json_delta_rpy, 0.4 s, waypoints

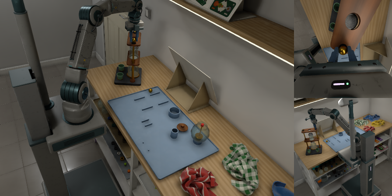R 551 295 352, -1 0 -100, 99 -12 -1, 29. Base. Camera -140 -964 1024, 43 65 -63, 86 -51 7

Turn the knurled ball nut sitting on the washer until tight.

{"arm": {"position": {"x": 1.1, "y": -0.6, "z": 0.4}, "rotation": {"roll": 0.1, "pitch": -0.3, "yaw": -29.3}, "grip": 0.16}, "base": {"forward": 0.1, "left": 0.0, "turn_left": 0.0}}
